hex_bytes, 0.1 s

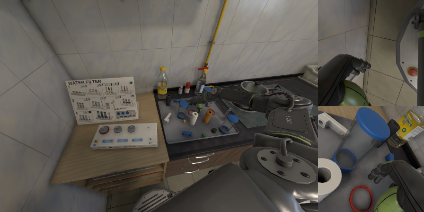R 253 581 540, 1 100 0, -82 1 57, 72, tips 15 4 125, 24 90 125, 6 90 126, -10 40 66, -21 39 60. L -236 956 -184, 54 61 -59, 69 -71 -10, 96, tips 15 12 123, 21 -106 124, 4 -106 125, -13 -107 122, -28 -104 102. Base. Head -25 45. Camera 1443, 0 71 71, 100 0 0

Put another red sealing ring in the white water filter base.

7F97F5819800800800421800800800800800800800800800800800800800800800800800800800800800000800800800800800800800800800800800800800800800800800800800800
